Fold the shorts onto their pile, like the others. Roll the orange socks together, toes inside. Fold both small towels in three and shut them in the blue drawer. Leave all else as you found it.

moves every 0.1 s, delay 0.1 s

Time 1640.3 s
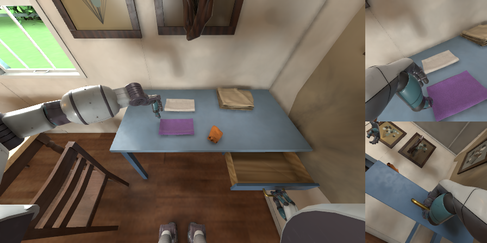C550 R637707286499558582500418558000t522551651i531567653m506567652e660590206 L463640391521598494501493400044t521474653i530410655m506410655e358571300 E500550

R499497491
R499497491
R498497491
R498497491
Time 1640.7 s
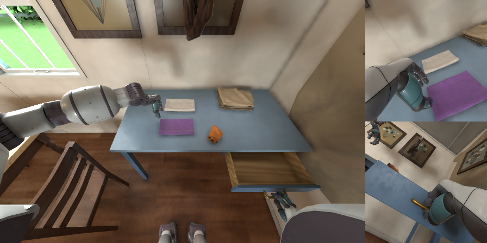C550 R638707283499558582500418558000t522551651i531567653m506567652e660590205 L463640391521598494501493400044t521474653i530410655m506410655e359571300 E500550

R498497491
R499497491
R499497491
R498497490
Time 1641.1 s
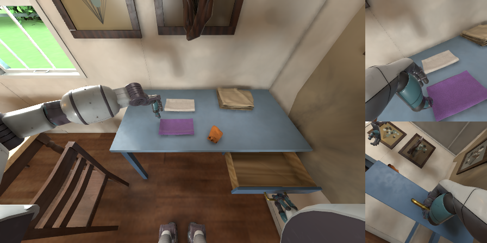C550 R637707281499558582500418558000t522551651i531567653m506567652e660590205 L463640391521598494501493400044t521474653i530410655m506410655e358571300 E500550

R498497490
R499497491
R499497491
R498497491
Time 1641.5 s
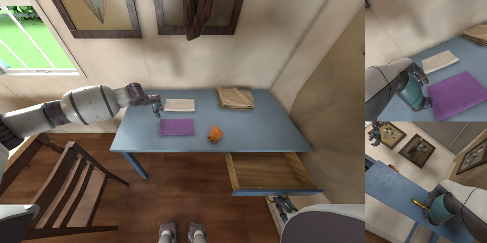C550 R637707278499558582500418558000t522551651i531567653m506567652e660590204 L463640391521598494501493400044t521474653i530410655m506410655e358571300 E500550

R498497491
R499497492
R499497491
R498497491
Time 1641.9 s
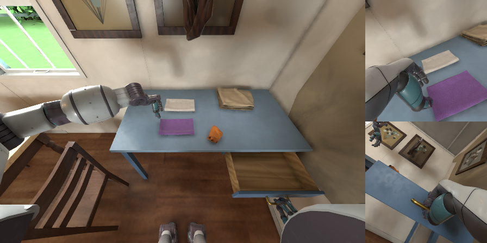C550 R637707276499558582500418558000t522551651i531567653m506567652e660589203 L463640391521598494501493400044t521474653i530410655m506410655e358571300 E500550

R498497491
R498497491
R498497491
R498497491t503521491m500495498
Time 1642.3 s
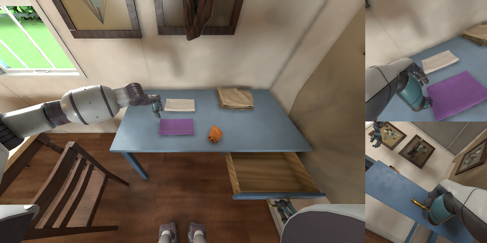C550 R637707273499558582500418558000t522551651i531567653m506567652e660589203 L463640391521598494501493400044t521474653i530410655m506410655e358571300 E500550

R498497491
R498497491
R498497491
R498497491
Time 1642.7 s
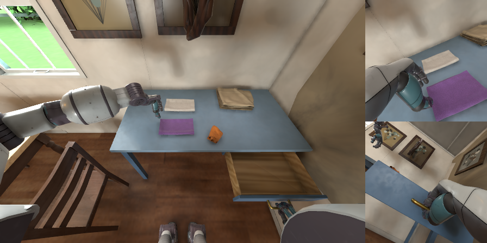C550 R637707271499558582500418558000t522551651i531567653m506567653e660589202 L463640391521598494501493400044t521474653i530410655m506410655e358571300 E500550

R498497491
R498497491
R498497491
R498497490
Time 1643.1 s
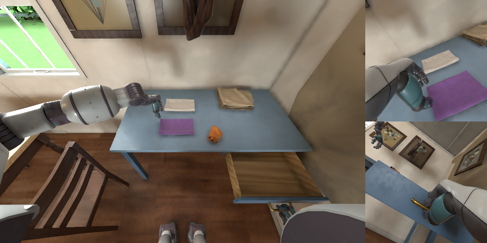C550 R637707268499558582500418558000t522551651i531567653m506567653e660589201 L463640391521598494501493400044t521474653i530410655m506410655e358571300 E500550

R498497490
R498497491
R498497491
R498497491
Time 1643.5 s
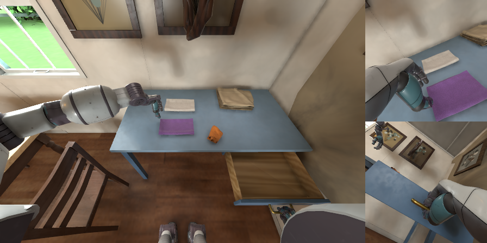C550 R638707266499558582500418558000t522551651i531567653m506567653e660589200 L463640391521598494501493400044t521474653i530410655m506410655e358571300 E500550

R498497489
R499499500
R499498501
hold
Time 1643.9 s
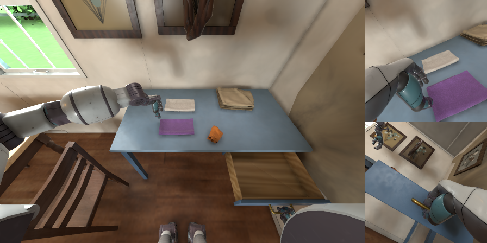C550 R638707266499558582500418558000t522553651i531566653m506566652e660589200 L463640391521598493501493400044t521474653i530410655m506410655e359571300 E500550

hold
hold
hold
R499499500
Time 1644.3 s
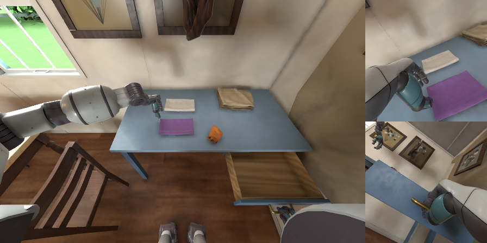C550 R638707266499558582500418558000t522553651i531566653m506565652e659589200 L463640391521598494501493400044t521474653i530410655m506410655e358571300 E500550

hold
hold
R500499499
R500500500 L500499500
Rt503520492i498486495m500499500
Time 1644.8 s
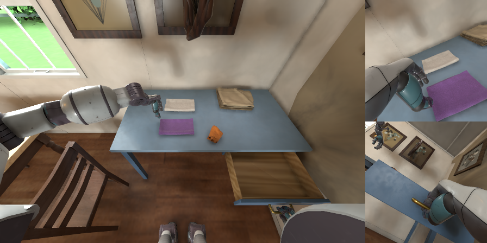C550 R637708267499558582500418558000t522553650i531566653m506565652e659590201 L463640391521598494501493400044t521474653i530410655m506410655e359571300 E500550

Rm500498499
Rt503519492m500497499
Rt503516493i500488495
R500497498t501506497i500496498m500499500
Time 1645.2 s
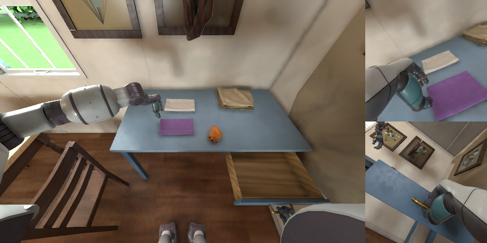C550 R638708267499558582500418558000t521554651i530566654m506564652e659590201 L463640391521598494501493400044t521474653i530410655m506410655e359571300 E500550

R499495497t499498499i501502500m500501500
R499495496
R499496496t499499499i500503501m500502500 L499500500
Rt500501499
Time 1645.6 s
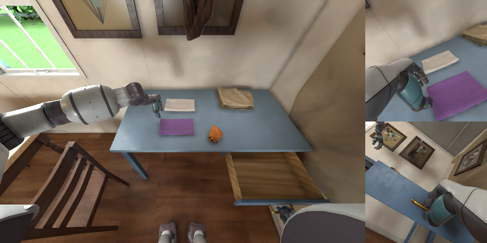C550 R637707266499558582500418558000t520549651i531567654m506565652e660589200 L463640391521598494501493400044t521474653i530410655m506410655e359571300 E500550

Rt501501499i500502500m500502499
Rt501497500i500506500m500506499
Rt501493501i500508500m500509500
Rt501491502m500510501
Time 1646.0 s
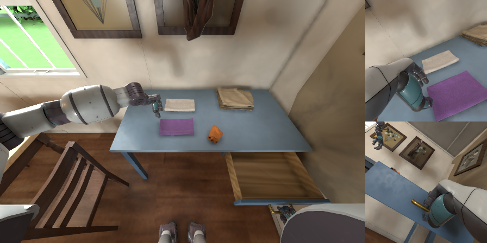C550 R637706266499558582500418558006t521546651i531572654m506571652e660589201 L463640392521598494501493400044t521474653i530410655m506410655e359571300 E500550

Rt501493502i499503500m500506502
R500499500t500494501i499504500m500505501
Rt500497501i499503500m500501501
R500499499t500495501i500506501m500504501
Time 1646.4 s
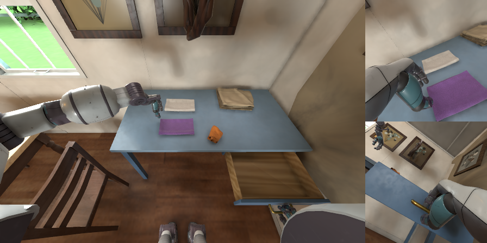C550 R637706266499558582500418558020t521538653i530577654m506579654e660588201 L463640392521598494501493400044t521474653i530410655m506410655e359571300 E500550

R500499498t500498500i500502500m500501500
R500496493t500496500i500504500m500504500
R500492487499499499500t500500499i500500499m499500500
R499486482498499499500t500497500i500503500m500503500
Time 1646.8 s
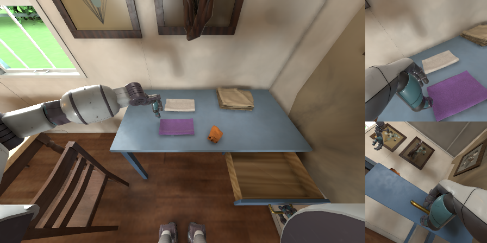C550 R637705264499558582500418558029t521533653i530582654m506583654e661588201 L463640392521598494501493400044t521474653i530410655m506410655e359571300 E500550

R498481482497500500500t500499500i500501500m500501500
R497475489497500500500t500495500i500505500m500505500
R496470497497500500500t500498500i500502500m500501500
R495465504497500500500t500496500i500504500m500504500
